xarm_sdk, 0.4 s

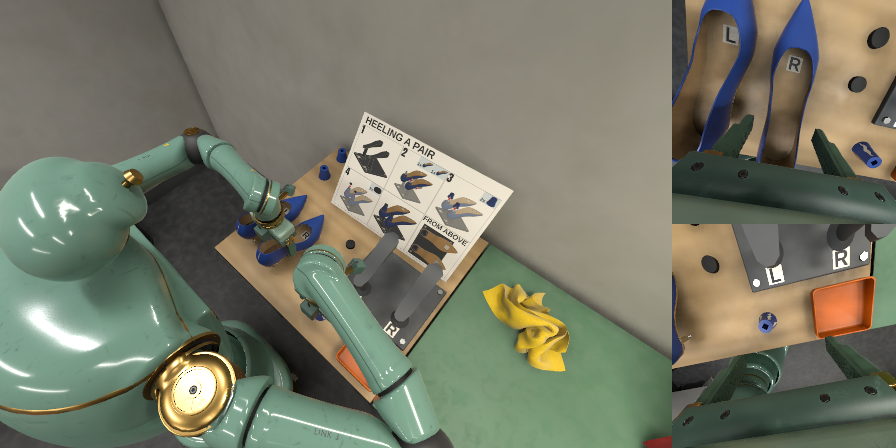R 334 -248 935, -3 0 -100, 1 -100 0, 110. L 403 -21 887, 3 -1 -100, 0 -100 1, 81. Base. Camera 215 -406 1622, 38 36 -85, 67 -74 -1
right.set_servo_cartesian([333.8, -247.6, 935.3, 180.0, 2.0, 0.4])
right.set_gripper_position(850)
left.set_servo_cartesian([402.7, -21.2, 887.0, 179.7, -1.5, -0.2])
left.set_gripper_position(626)
base.move(0.0, 0.0, 0.0)

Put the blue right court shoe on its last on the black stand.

right.set_servo_cartesian([333.7, -247.6, 935.4, 179.9, 2.0, 0.4])
left.set_servo_cartesian([403.9, -20.9, 851.2, 179.6, -1.6, -0.2])
